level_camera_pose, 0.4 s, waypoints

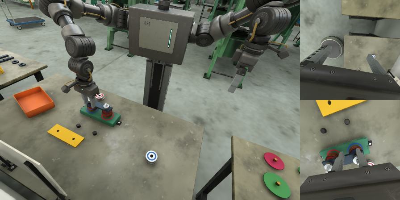R -254 514 537, -1 100 1, -88 -1 47, 37. L 351 274 462, 0 100 0, -54 0 -84, 110. Base. Camera 612, 6 65 76, 100 -10 0
R436628384499600501412499547037 L588569366500600500446500416110 B500500500

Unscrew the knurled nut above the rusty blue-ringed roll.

R443629386500600500412500547037 L588569365500600500446500416110
